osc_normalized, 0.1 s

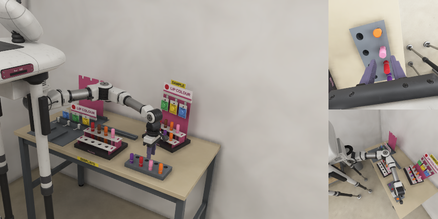R 506 -503 113, 0 1 -100, -100 0 0, 36. Base. Camera -721 -1114 948, 84 38 -39, 44 -89 8

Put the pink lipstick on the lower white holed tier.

[0.003, -0.003, -0.010, 0.000, 0.000, 0.000, 0.35, 0.000, 0.000, 0.000]
